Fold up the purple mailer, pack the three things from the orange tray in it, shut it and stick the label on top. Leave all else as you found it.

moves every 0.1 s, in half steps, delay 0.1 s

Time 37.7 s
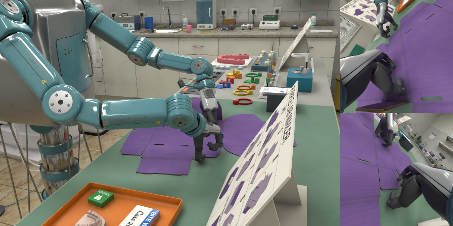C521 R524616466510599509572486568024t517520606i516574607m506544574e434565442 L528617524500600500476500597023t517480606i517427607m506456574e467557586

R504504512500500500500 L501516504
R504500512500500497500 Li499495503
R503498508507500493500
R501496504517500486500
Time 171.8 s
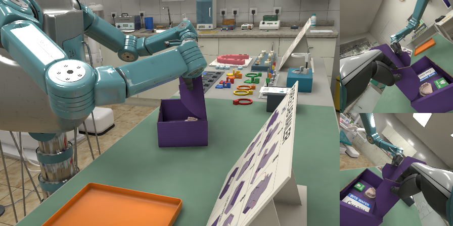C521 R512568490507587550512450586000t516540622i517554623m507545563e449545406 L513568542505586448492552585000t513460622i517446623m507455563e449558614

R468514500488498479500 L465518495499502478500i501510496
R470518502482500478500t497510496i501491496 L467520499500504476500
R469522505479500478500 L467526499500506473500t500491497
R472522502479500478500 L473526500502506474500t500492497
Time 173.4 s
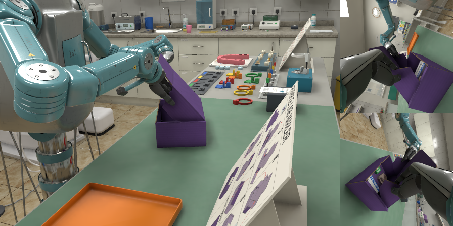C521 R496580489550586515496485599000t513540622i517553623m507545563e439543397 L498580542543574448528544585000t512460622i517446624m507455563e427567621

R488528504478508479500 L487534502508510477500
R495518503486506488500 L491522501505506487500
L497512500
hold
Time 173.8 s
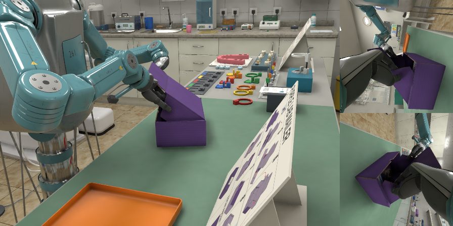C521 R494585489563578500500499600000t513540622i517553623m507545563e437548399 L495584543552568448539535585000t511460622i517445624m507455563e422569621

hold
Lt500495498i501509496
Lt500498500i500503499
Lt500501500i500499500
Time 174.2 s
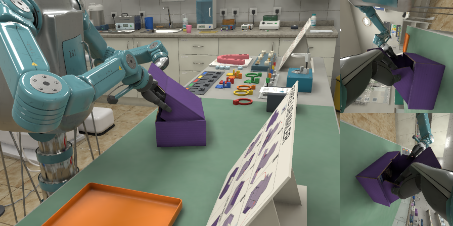C521 R494585488563577500500500600000t513540622i517553623m507545563e437548399 L495585543552568448539535585000t511460622i516445624m507455563e422569621

L500506500t500501500i500499500
Lt500502500i500499500
L497502500t500502500i500498500
R500502500 L488496501t501503500i500497500
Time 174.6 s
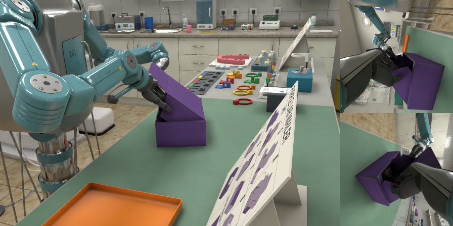C521 R494585489563578500500500600000t513540622i517553623m507545563e438548399 L495585543551569449539535585000t511462622i516443624m507455563e422569621

L478488501i500498500
L466478500e480484524
L459474504500498500500t502504501i500498501m500500502
L474480518502486503500t502505502i499496501m500501507
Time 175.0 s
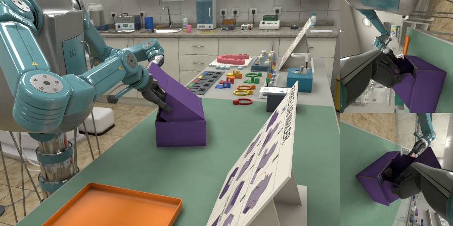C521 R494585488563578500501500600000t512540622i517553623m507545563e438548399 L489582543552569449539534585002t512465622i516441624m507455563e419568624

L495490535504472509500t502505502i499496501m500501505
L506494543505466511500t502503501m500502505
L508494543505466511500m500502504
L514490541505468514500t501501500i500499500
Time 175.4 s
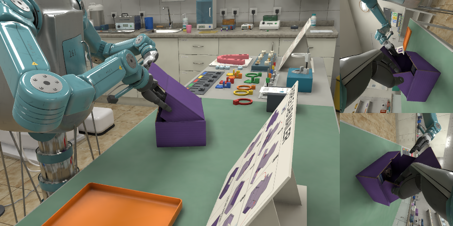C521 R494585489563578500501500600000t512540622i517553623m507545563e438548399 L488580551556574462519533592008t514470624i516437625m507457569e412562631

L524488537504474519500
L537484525504486527500m499499502
L548480515504498534500
L552478507501506536500
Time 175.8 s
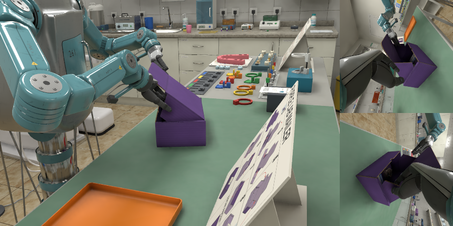C521 R494585488563578499501500600000t512540622i517553623m507545563e438548399 L494577558548583473500531595009t515470624i516436625m506458572e415558634

L553478502498510536500m500499501
L552478500498510536500m500499501
L552478497500512534500
L550480487500512534500
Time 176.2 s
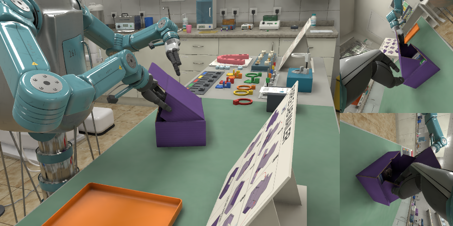C521 R494585488563578499501500600000t512540622i517553623m507545563e438548399 L504573558522593470498531595009t515470624i516435625m506457574e434556628

L544482469500510534500
Rt502510497i501493498 L531490436498508528500
L516498408498508521500
L506502395497506517500
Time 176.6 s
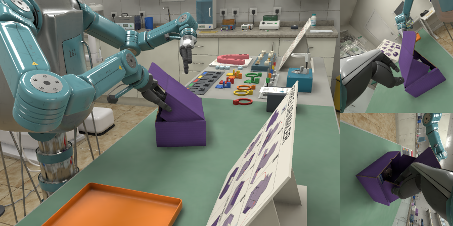C521 R494585489563578499501500600000t512540622i517553623m507545563e438548399 L511570548498595468498532595009t515470624i516435625m506457574e452553616

Rt502511496i501492497 L504504394496506515500
L495510396498504514500
L486514400498502511500
L482514419497502507500
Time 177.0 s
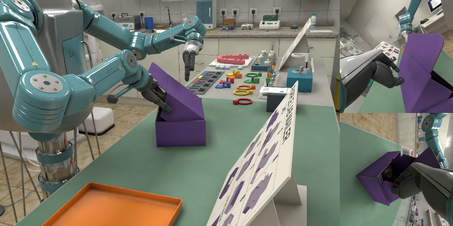C521 R494585489563578499501500600000t512540622i517553623m507545563e438548399 L510571525485593467498534594009t515470624i516435625m506457574e461553600

L485512444
L492508471
L496502491500500500500
L500500500
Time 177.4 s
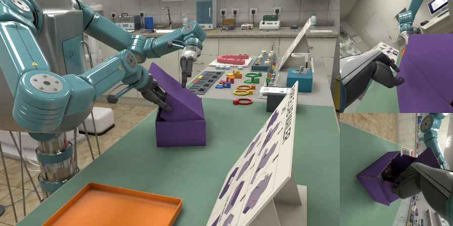C521 R494585489563578499501500600000t512540622i517553623m507545563e438548399 L508573515483592466498534594009t515470624i516435625m506457574e462555593

hold
Rt502509498i501494498 L498502501
Rt501503499i501498499 L491510504
R500504500t500499500i500501500 L486518508
Rt500499500i500501500 L490514507
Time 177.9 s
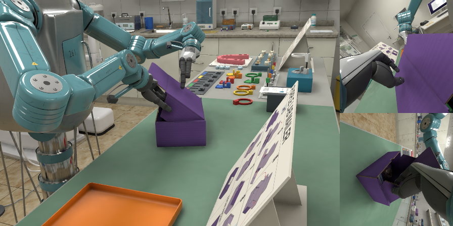C521 R494585489563578500501500600000t512539623i517554623m507545563e438548399 L506575516483593466498534594009t515470624i516435625m506457574e462556593

R503500500t500498500i499502500
Rt500498500i499502500 Lt501502501
R500498500t500496500i499504500 Lt502503501
R490494500i500502500m500500501
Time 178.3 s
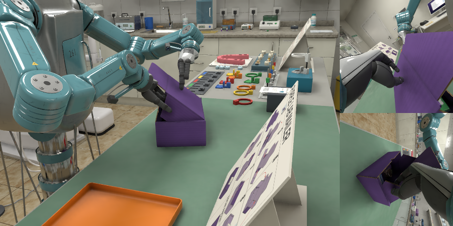C521 R494585489563578500501500600000t512537623i516556623m507545563e438548399 L506575516483593466498534594008t514469624i516435625m506457574e460557594

R476488500t502495501i499504501m500498504 Lt502504501
R461482501t503496501i499505501m500499507
R454478498501500502500t503496501i499505501m500500505 Lt502505501
R468484486511502502500m500500503
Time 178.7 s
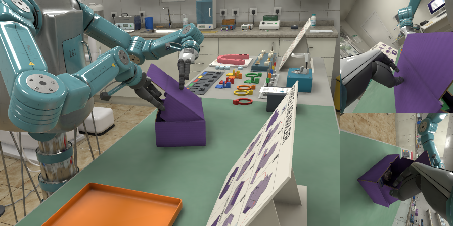C521 R488583489563578500501500600005t514532624i516561624m507543568e436547398 L506575516483592466498534594008t515469624i516435625m506457574e460557594

R488494472522504504500i500502501m499500502 Lt502505501
R496500463528504505500m499500502
R498500462528504505500t500499500m500500502 Lt502505501
R498498462528502505500m500500502
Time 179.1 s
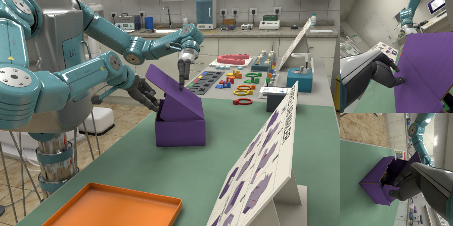C521 R485581483561579511503484599009t515530624i515565626m506543570e427542391 L505575516483592466498534594009t515470624i516435625m506457574e460557594

R498498462527502503500m500500502
R505494462516500508500m500500502 Lt501504501
R512490465506496515500m500500502
R519486465502496516500m500501502 L500502500
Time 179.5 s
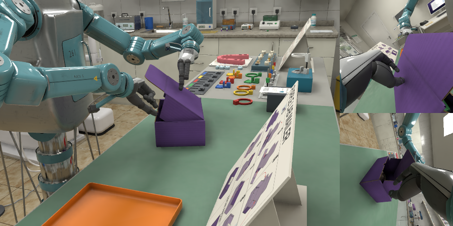C521 R485580475556580522505470595009t515529624i515565626m506543573e419532384 L505575516483592466498534594011t516472625i516435625m506457574e460557594

R522486465500496517500 L497504500
R537490476501494519500 L484518499501502504500
R554492489502494516500 L471536501499504508500t500503500
R562494498503494515500 L470544502498504511500t500502500
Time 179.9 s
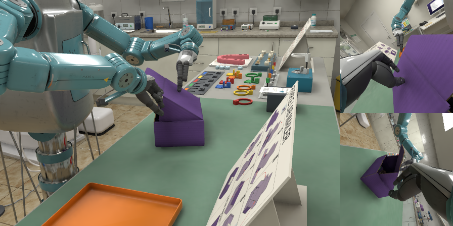C521 R491578469545586525506470595010t515529624i515565626m506544574e422526383 L503578516481592466499534594011t516472625i516435625m506457574e460558594

R565494498500496514500 L472546502499504513500
R564494497500496514500 L478542501502504513500t501501500
R563494499500496514500 L484536499500506514500
R562498508502496513500 L490518500499506513500
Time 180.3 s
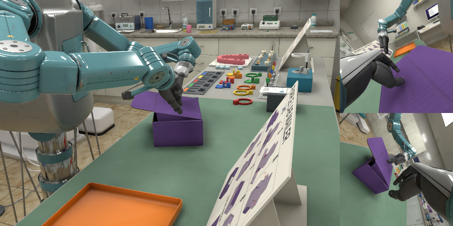C521 R505577469535590527505469595010t515529624i515564626m506544574e433530388 L498586516471590467498534594011t515472624i516435625m506457574e456562594

R560504516501496512500 L497498500499504513500
R554510528501498509500 L504472499500506517500
R548512537502498506500 L513450498499508520500t500501501
R542514542501500504500 L520440498501508522500t500500501
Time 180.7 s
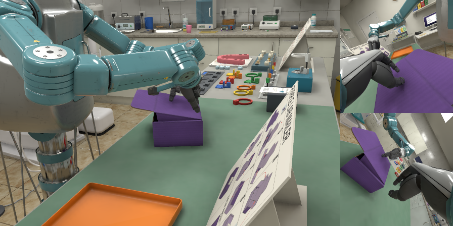C521 R517578474526592529505468595010t515529624i515564626m506544574e445534397 L497584516460586468499534594011t516472624i516435625m506457574e459561591

R541516544501500504500 L529440499501508522500
R541516544502498503500 L534446500499508523500t500498500
R541516544502498503500e541506552 L535448497499508523500
R540516546501500504500 L520430493501508522500
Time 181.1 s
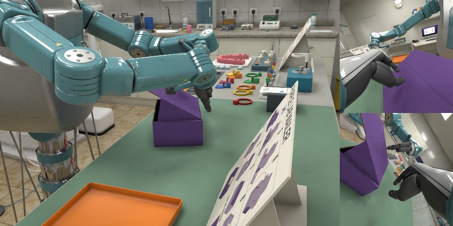C521 R525581483522592531505467594010t515529624i515564626m506544574e455538408 L503571516444577471499535594011t516472625i516435625m506457574e468550583

R538516547501500504500 L497410490501508522500e527446486
R527520549502500503500 L473406490501508522500e515464514
R518524553502500503500 L454414491502508523500e504484527
R507526554 L440424491503508525500e498496531
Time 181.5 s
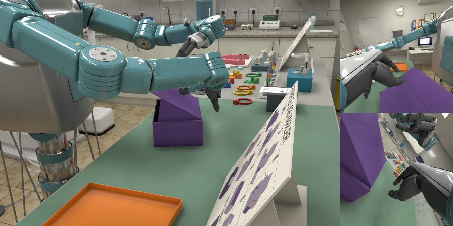C521 R532585493519593532506466594010t515529624i515564626m506544574e463540420 L500552514431567475499534594010t516471625i516435625m506457574e473539579

R497528554 L432438494506508525500e495502535
R491530553 L438468500516506523500e495504531
R488532552 L452498505527504518500
R488530552 L467518509534502513500
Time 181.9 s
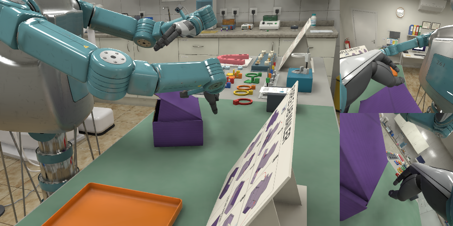C521 R531592505518593532506466594010t515529624i515564626m506544574e465543428 L487542514419557484498525597010t516471625i516435625m506457574e473539586

R489528550 L474526511534500510500
R490524541 L480524509527500508500
R493518532 L485518506519502506500
L492510503
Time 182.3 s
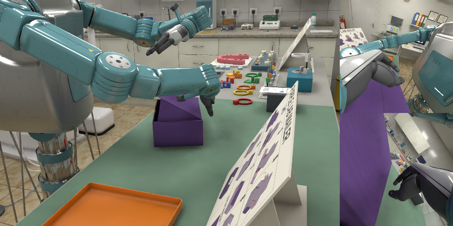C521 R529597515518593532506466594010t515529624i515564626m506544574e466546435 L481546516415553497498503600010t516471625i516435625m506457574e472539589

R499502506 L498504501503500500500
R500500500
hold
R496500501500498500500 L497506500
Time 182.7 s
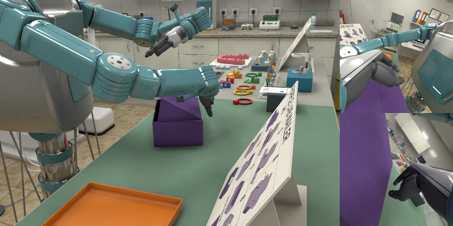C521 R529598516519593532506466594010t515529624i515564626m506544574e466547436 L480547517415552499499500600010t516471625i516435625m506457574e472539589

R476500505 L478534501
R457500508500496500500e492496471 L457566501500498500500
R466500507 L445580502
R487498502 L451580503500498500500
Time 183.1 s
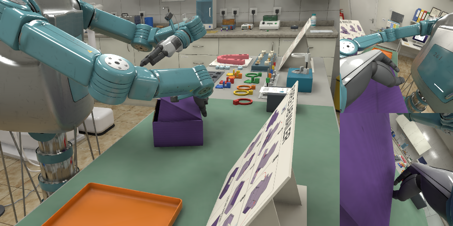C521 R523598517518593533504466594010t515529624i515564626m506544574e465547433 L474557517415552498498500600010t516471625i516435625m506457574e469544592

L470562502500498500500
L488542501500498497500
L494526499500500486500t499500499
Rt502500501 L494520499502500474500i499500500e498492518
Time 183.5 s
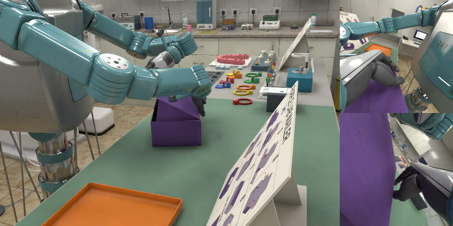C521 R523598517518593533504466594010t514529624i515564626m506544574e465546432 L468568517416554497497500600010t516471625i516436625m506457574e464552596

L493518500501500467500
L493520500500500466500
L491532501501498467500t498499500
Rt503501500 L488546501501498467500t497499500
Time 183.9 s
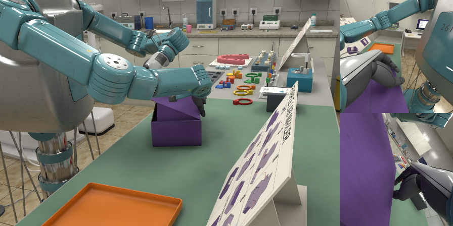C521 R523598517518593533503466594011t514528625i515564626m506544574e465546432 L466573517430572498497500600010t516471624i516436625m506457574e463551600

L486554500501498467500i498499500
Rt504501500 L488552501501500467500
Rt505501499 L503542500500500473500
L517532500501498480500
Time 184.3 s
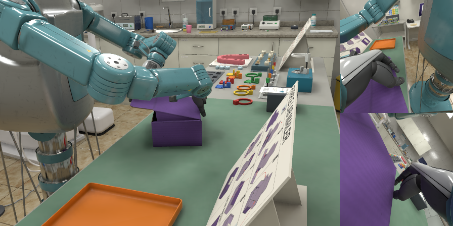C521 R523598517518593533503466594010t513529625i515564626m506544574e465546432 L463584517448586499498500600010t515471624i515436625m506457574e459554605

R497502502 L529514499500498486500i499498501
Rt508501500 L537498501501498487500t497499500
L544492500501496487500
Rt512502501 L552494500502496482500t496499499
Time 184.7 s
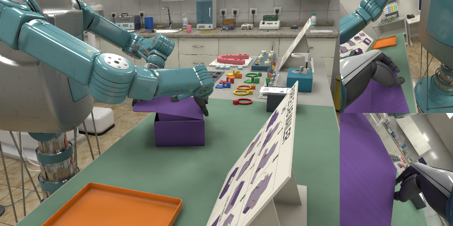C521 R524597517519593533503466594011t509528624i515565626m506544574e465546433 L466587517456590499498500600010t517471625i516436626m506457574e458554605

Rt513502501 L554504501502496472500t495499499
Rt512502500 L542514500502498464500i497498499
Rt509502500 L537516501501498460500
L542514500501498460500i499500500
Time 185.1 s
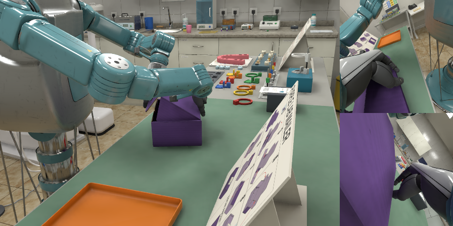C521 R523597517518593533503466594009t517530624i515565626m506544574e465546432 L475589517476597499497500600010t513470624i515435626m506457574e459552605

Rt506501500 L544512500501498460500t502500500i500501500
Rt504500500 L539510499501498463500
Rt503500500 L503496500501498477500t502501501
L464476501t501503501i500498500m501499501e497492517
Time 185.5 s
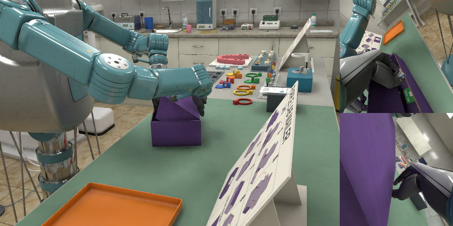C521 R523597517518593533503466594009t519530624i515565626m506544574e465546432 L483592517503600500497500600009t514470624i515435626m506457574e459552607

Rt502500500 L440452501499498498500t501509500i500492500
Rt501499500 L437434501493494500500t501513500i500487500
Rt500499500 L452440502483488504500t500514500i500483500
Rt499499500 L472456502477482506500t500509500i500485499m500501499
